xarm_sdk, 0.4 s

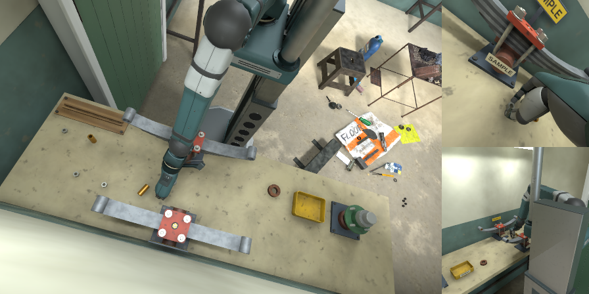R 177 599 15, 0 0 -100, 22 98 0, 6, tips 16 31 124, 15 61 126, 6 43 74. Base. Camera 112 741 866, -9 -41 -91, -95 -24 21
arm.set_servo_cartesian([176.6, 599.2, 15.3, -179.9, -0.1, 167.5])
arm.set_gripper_position(57)
arm.move_thumb(15.5, 31.0, 124.1)
arm.move_index(15.4, 61.4, 125.8)
arm.move_middle(6.4, 43.3, 74.5)
base.move(0.0, 0.0, 0.0)

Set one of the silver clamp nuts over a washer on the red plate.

arm.set_servo_cartesian([176.5, 599.2, 18.9, -179.8, -0.1, 167.5])
arm.set_gripper_position(0)
arm.move_thumb(15.5, 36.4, 123.2)
arm.move_index(16.4, 55.0, 123.9)
arm.move_middle(6.4, 43.3, 71.5)
base.move(-0.1, 0.0, 0.0)
